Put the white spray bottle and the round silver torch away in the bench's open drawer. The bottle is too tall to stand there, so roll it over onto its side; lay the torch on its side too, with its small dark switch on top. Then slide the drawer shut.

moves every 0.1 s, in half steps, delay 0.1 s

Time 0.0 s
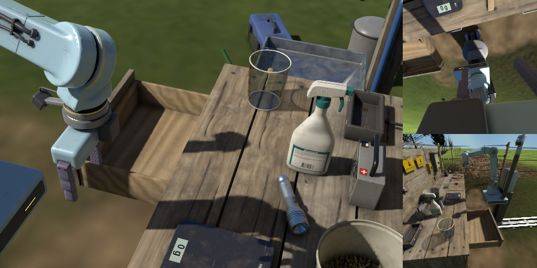C541 R464642391499600499472499404072e388580420

hold
B505500500
B518500500
B533500500
B544500499
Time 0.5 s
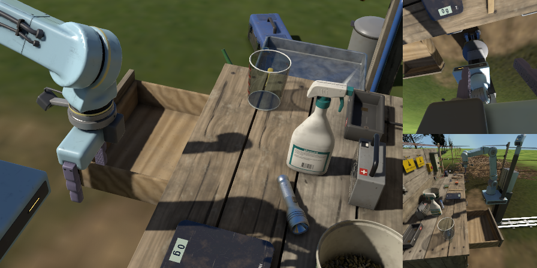C541 R470642389499600499471499404072e394580418

B545500499
B538500500
B524500500
hold
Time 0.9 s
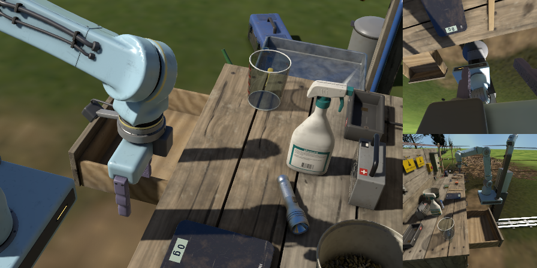C541 R487642384499600500471499404072e410580413

hold
hold
hold
hold
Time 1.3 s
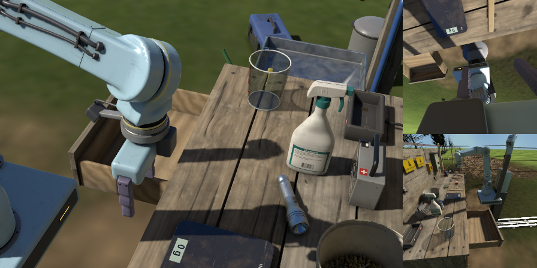C541 R486642384499600499471499404072e410580413

hold
R510508520498500495500
R525518542497500488500
R535524562495500482500
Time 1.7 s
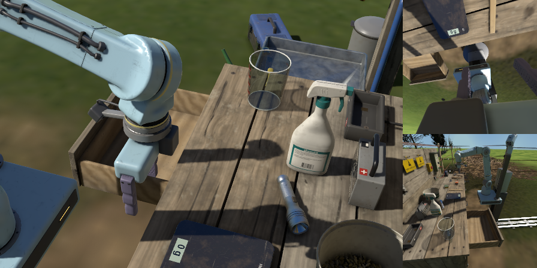C541 R488644388504600498471499404072e409580414

R543528575494500480500
R547532584493500477500
R547534584494500475500
R547534584494500475500
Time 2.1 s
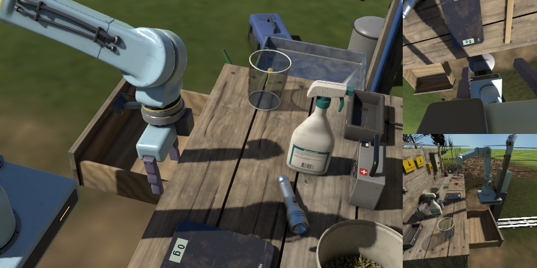C541 R498650405520598494471500404072e408580417

R548532586492500474500
R549530584492500474500
R547530584494500475500
R547532584494498475500
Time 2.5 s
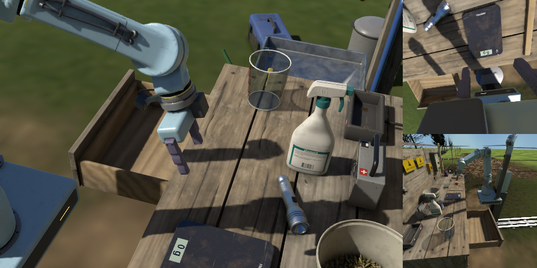C541 R509657424538592489472500404072e413581422

R547532584494500475500
R547532584494500475500
R547530584494500475500
R547530584494500475500e533524577
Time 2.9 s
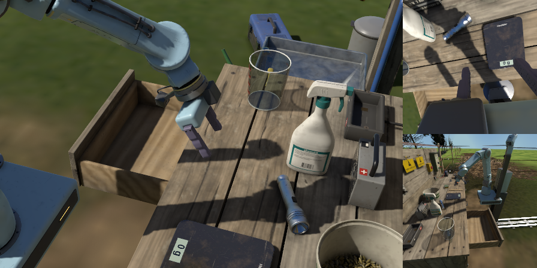C541 R519664443554582485473500404072e420584432

R548530586492500474500e529532590
R547530585492500474500e525538598
R547530584494502475500e522546605
R547528584494502475500
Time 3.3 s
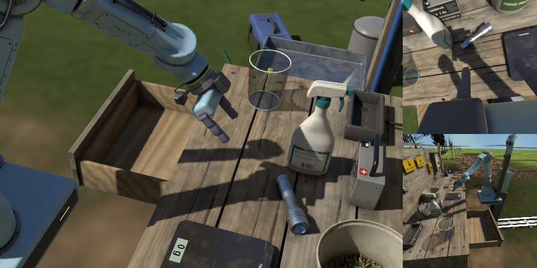C541 R529671461569570481473500404072e426592453

R547528585494500475500
R547528585494500475500
R549530584494500475500
R554532580494500475500
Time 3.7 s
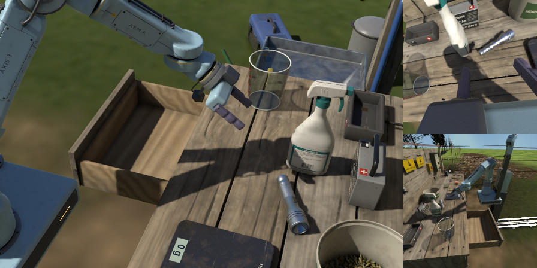C541 R539678480580556478473500404072e429608477

R557534572493500477500
R562534551495500482500
R565534526497500488500
R556526504499502493500
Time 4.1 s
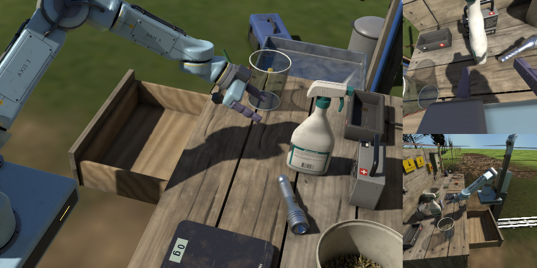C541 R552685492587543476474500403072e435627490

R540518494
R519508491
hold
hold
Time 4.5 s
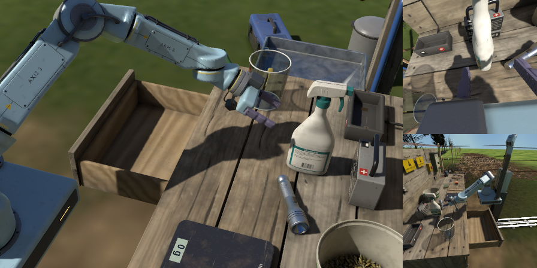C541 R557688491587542476473500404072e440631490

hold
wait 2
R523510493
R548522487
R569534479
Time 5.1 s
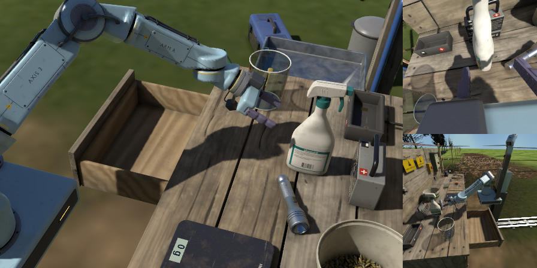C541 R560689490587542476473500404072e445634488

R576534478
R573534476
R563532478
R548524482
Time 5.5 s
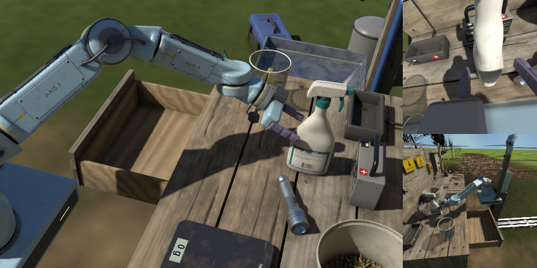C541 R576697485587543475473500404072e459644481

R534516483
R518508489
hold
hold
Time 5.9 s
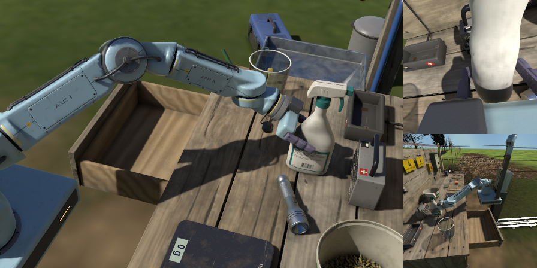C541 R582700482587543476473500404072e463648478

hold
hold
R499500502500500500460
R500500500500500500460
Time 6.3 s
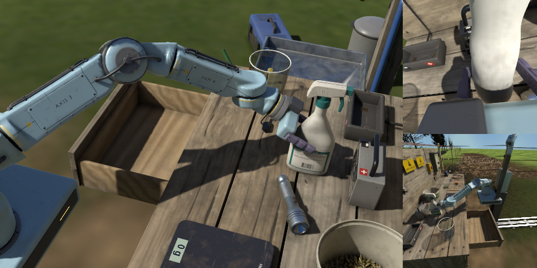C541 R582700483587543476473500404072e463648478

R500500500500500500460
R500502500500500500460
R501502503500500500490
R501502503500500500490
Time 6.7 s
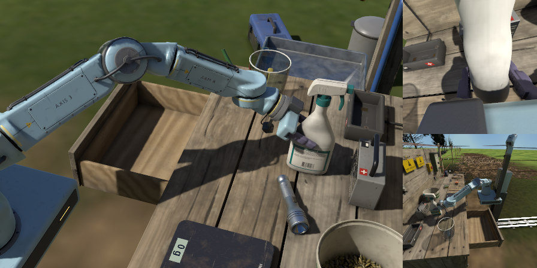C541 R582700482587542475473500404055e463648478

R499488502500500500490
R497466503
R492440503
R483422503
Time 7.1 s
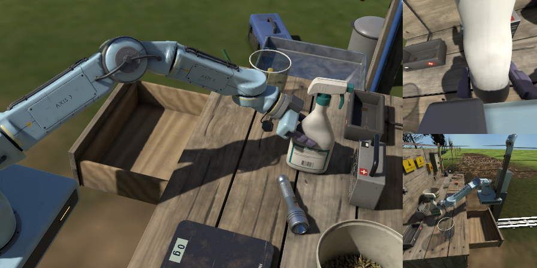C541 R582696483587543476473500404055e462643477

R478428505
R480444504
R488466501
R496486500
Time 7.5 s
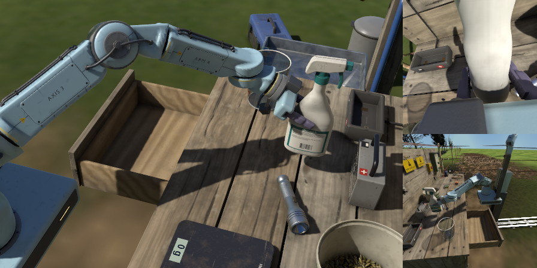C541 R578683484587543476473500404055e458635476

hold
hold
hold
hold
R473498501492498503500
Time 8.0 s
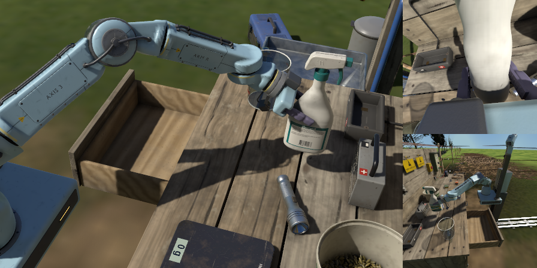C541 R578683484587543476473500404055e458635476

R445500501485494509500
R416500505479492512500
R403504504476492518500e436442515
R397506503474490519500e434442509
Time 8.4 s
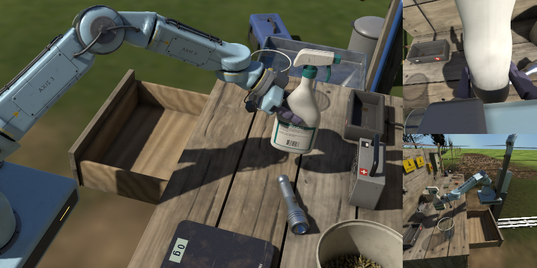C541 R565684485585546475478488403055e447625480

R394506502474488519500
R390508504474488519500
R392508505474490519500
R392510505473490521500
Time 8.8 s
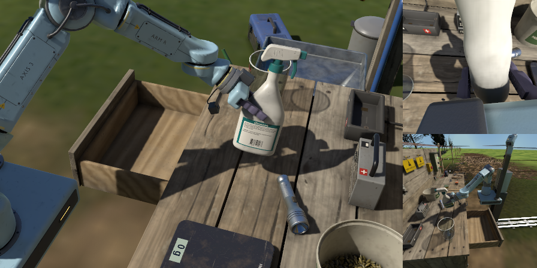C541 R542685485580553472489468406055e432614482

R393512508472488522500
R398516510470488522500
R407518516471488520500
R415522522473488521500
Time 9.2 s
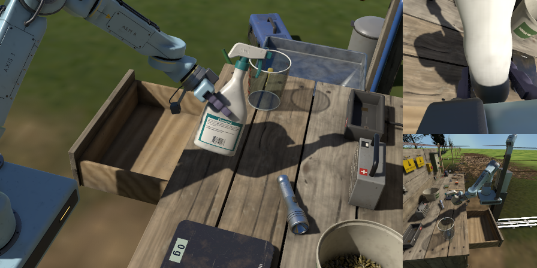C541 R520688487574559467503449414055e421607481

R418526524470488522500
R428528526470488522500
R434532533472488522500
R443536538472488522500
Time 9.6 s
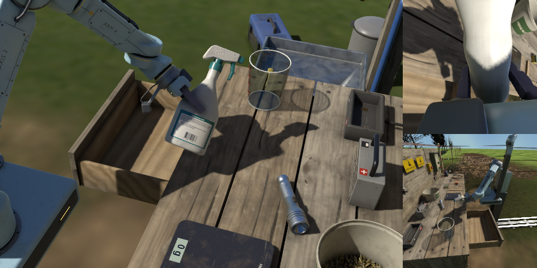C541 R504694492567563461520434427055e416607483

R452540542471488520500
R459544545471488520500
R464546549471488520500
R470546550473488521500
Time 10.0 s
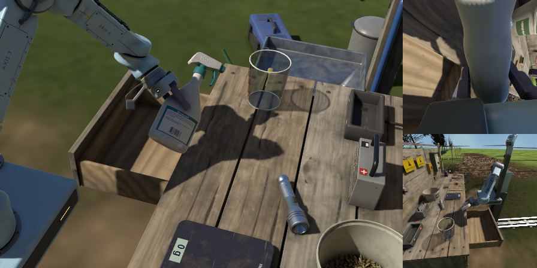C541 R494704501561564454536425444055e416615490

R474550552473486521500
R477554551473488521500
R478560552473488521500
R485570548474488519500
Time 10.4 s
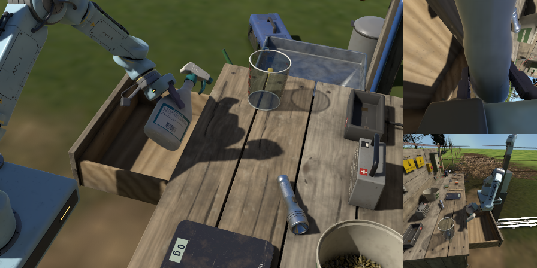C541 R488716513555563446553423464055e419628499

R491582542477490516500
R502594529484492510500
R512596512491496505500
R518594499495498502500
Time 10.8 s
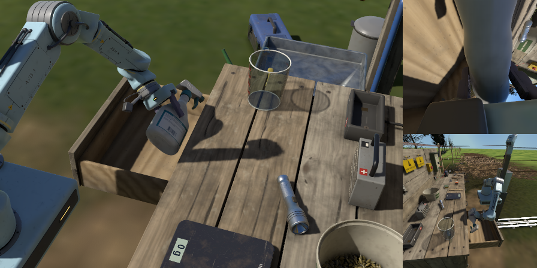C541 R487735520552561440564426480055e424648507

R524592496
R525578494
R523564493
R519544493
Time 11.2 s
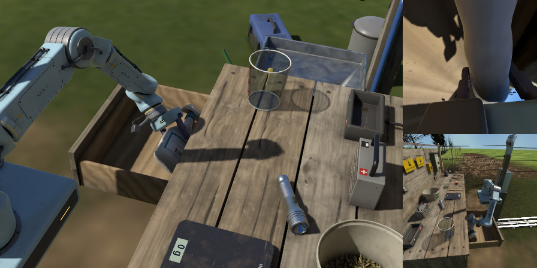C541 R492755519551561440565426481055e429664509

R515532496
R510514498
hold
hold
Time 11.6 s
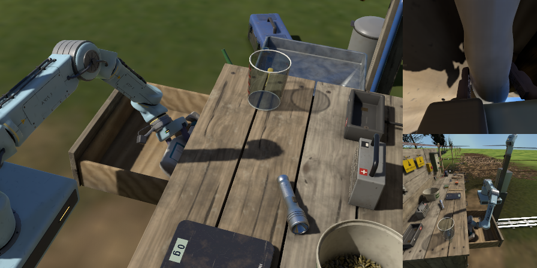C541 R495760518553559439563424481055e430669509

R499510497503500503516
hold
hold
hold
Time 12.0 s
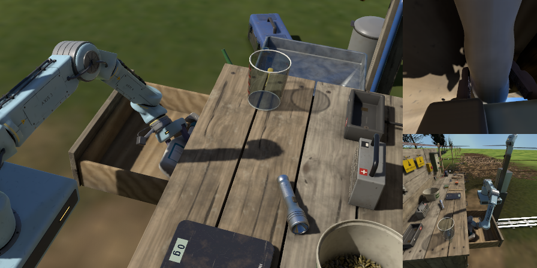C541 R495762518553560439563425481069e430670509

R497496501
R482496505
R466490511501498503500
R456484515502498505500
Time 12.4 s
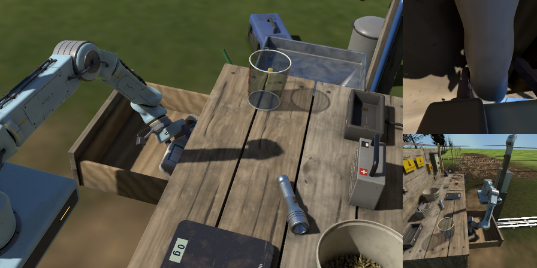C541 R493761519552561440564426480072e429667510

R451480515502500510500
R449472514504500515500
R451460515506500520500
R464436512507500523500
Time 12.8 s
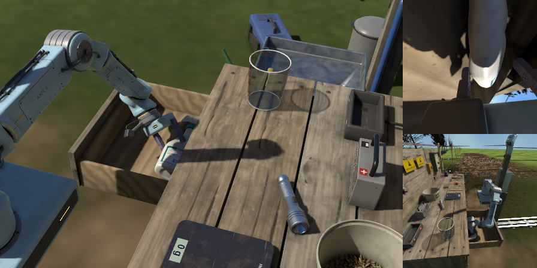C541 R482756522547567442570432479072e426657509

R477418507506500525500
R488404501508500526500
R495400496508500526500
R510402483509498524500
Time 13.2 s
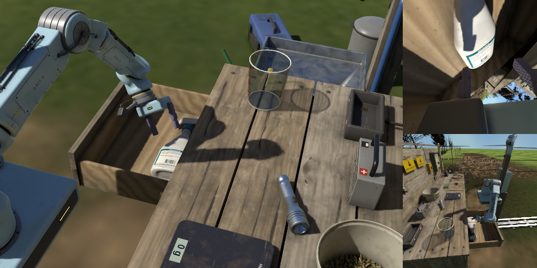C541 R478737523534577446582448476072e429637500

R526414468511496525500
R544430452512492521500
R558448436512490517500
R564468428511488514500
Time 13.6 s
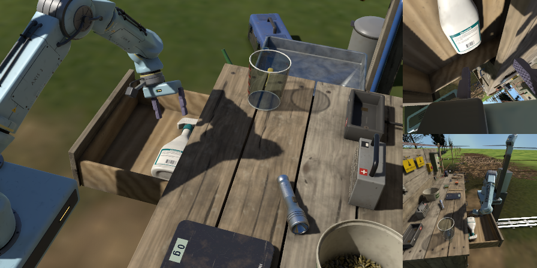C541 R485720515522586454590464476072e437622485

R567482425511488509500
R568486424512488508500
R570486424512488508500
R571484423511488509500
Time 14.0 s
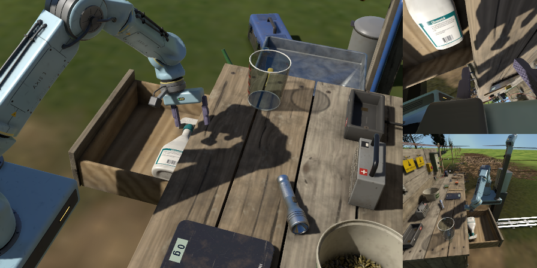C541 R499716499519591464595473482072e446615471

R568486424511488509500
R567486425512488508500
R569486426512488508500
R570486424512488508500
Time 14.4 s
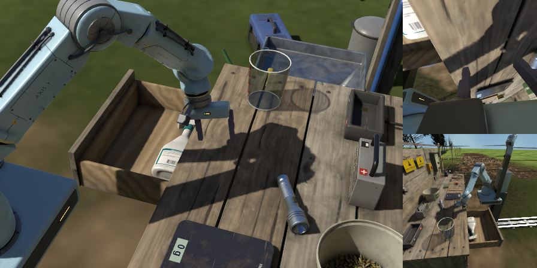C541 R515712483515595474598481489072e455613455

R568486424511488509500
R568486424511488509500
R570486424512488508500
R570484424512488508500
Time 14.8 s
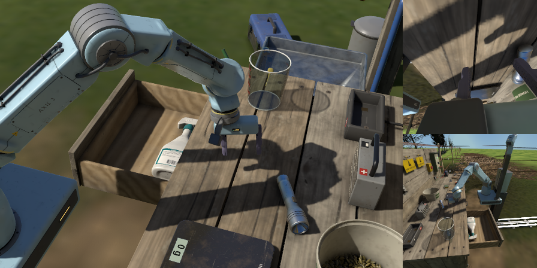C541 R530709466511598483599489497072e464616440

R568484424511488509500
R568486424511488509500
R567486425512488508500
R565486431512490508500
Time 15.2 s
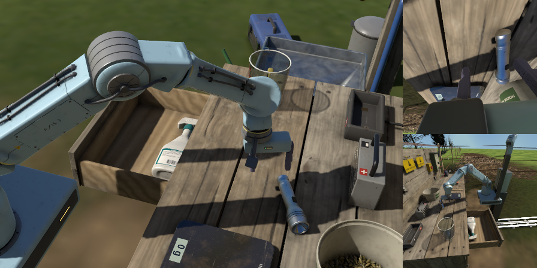C541 R545706450505600492600495505072e472623426

R558488436510490507500
R544490452508492506500
R530492468505494503500
R514498484
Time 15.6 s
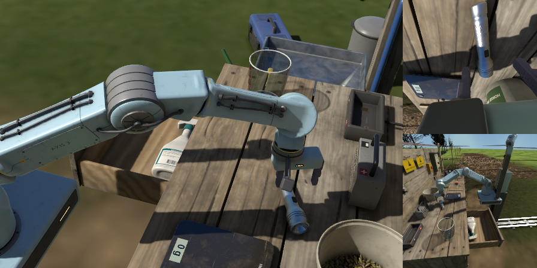C541 R556704437500600500599500511072e479633420

R504500495
R500500500500500500500
hold
hold
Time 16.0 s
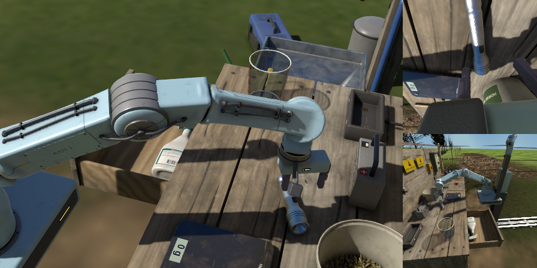C541 R557704436500600500599500512072e479633419

hold
R501516512500500500476
R500536524
R499556535
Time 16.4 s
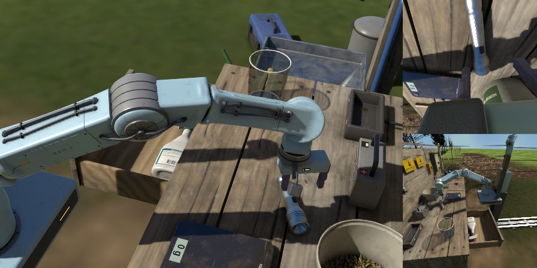C541 R557706438500600500599500512070e480635421

R499564535
R502562529
R503556521
R506542511
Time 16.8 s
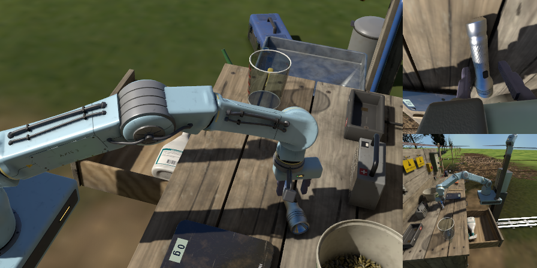C541 R557719444500600500599500512048e483642424

R504532506
R503518503
hold
hold
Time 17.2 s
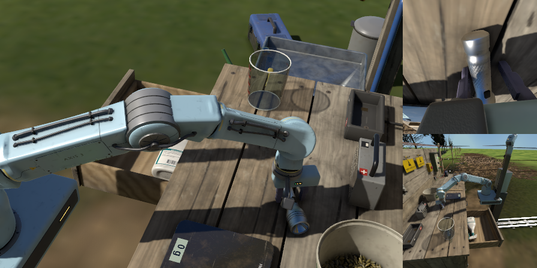C541 R558725446500600500599500512048e484645425

hold
R501500498500502500460
R501500498500502500460
R498500499500500500460
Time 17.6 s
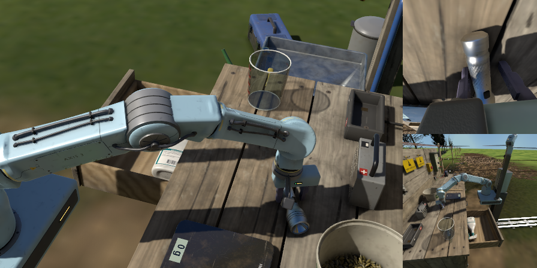C541 R558725446500600500599500511043e484645425

R498500499500500500462
hold
hold
R497488501
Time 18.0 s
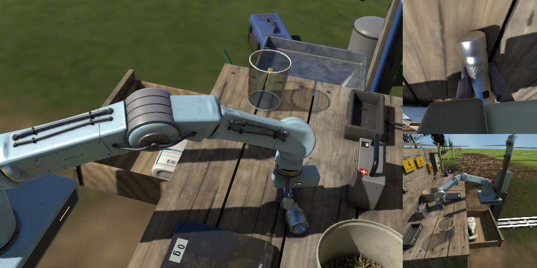C541 R558725446500600500599500511029e484645425

R494468504
R487448505
R477440507
R474444508
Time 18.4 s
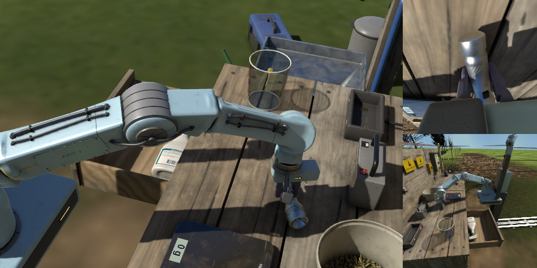C541 R556717446500600500599500511029e480637424

R480458506
R488476503
hold
hold
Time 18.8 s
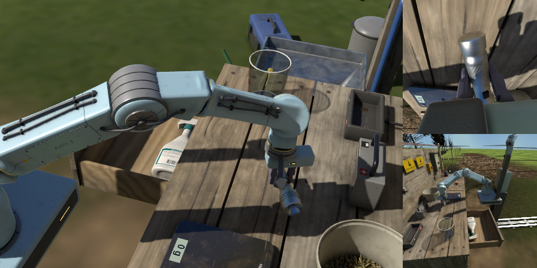C541 R552710447500600500599500511029e478632424

R500500500
hold
R489500510
R472502527498502499500
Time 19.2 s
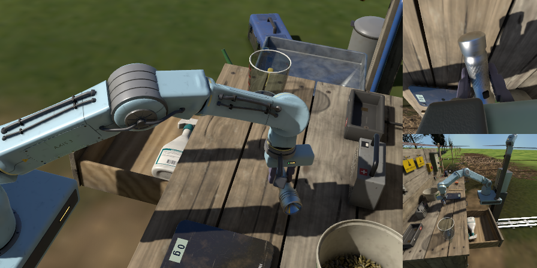C541 R552710448500600500599500511029e477631424

R454502547498506499500
R439502560500508500500
R429504568500508500500
R427504572500510500500
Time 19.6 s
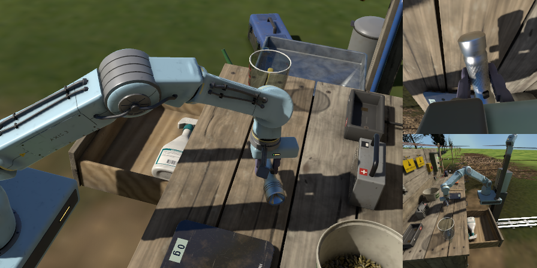C541 R541711458500600500600500507029e472623430

R425504576500510500500
R424504573500510500500
R425504571499510502500
R424506573499510502500
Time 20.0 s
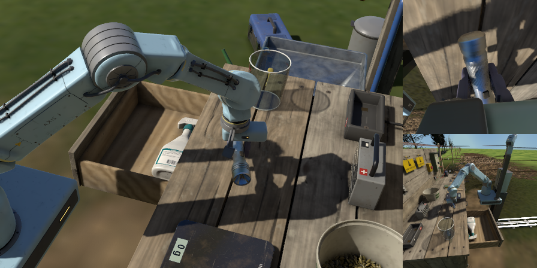C541 R524712474500600500600500499029e465616438

R426506574500508500500
R424504573500508500500
R424504573498510499500
R426506574498510499500
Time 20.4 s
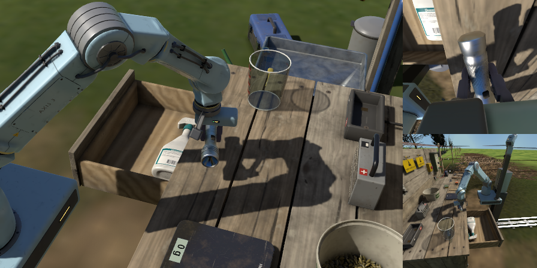C541 R508713490500600500600500492029e457612448

R426506574500510500500
R427504572500510500500
R425504571500508500500
R424504575500508500500
